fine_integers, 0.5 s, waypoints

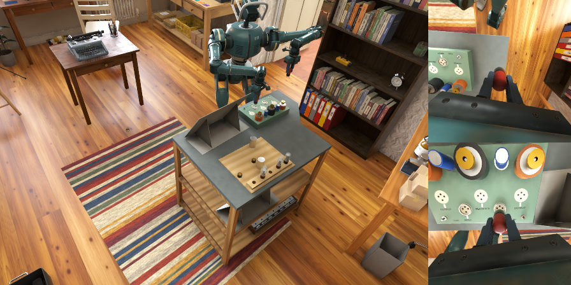R 488 -23 135, 0 1 -100, 59 -81 -1, 25. L 317 276 228, -1 0 -100, -26 97 1, 25. Base. Camera 1977 -728 1282, -68 19 -70, 22 97 5
48832,-2321,13481,-29788,-9736,-23,2546,31728,27562,22800,4129,-31095,-88,2548,0,0,0

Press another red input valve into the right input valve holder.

48885,-2416,10866,-29913,-9686,51,1683,31716,27545,22804,4128,-31092,-84,1728,-2,-5,2
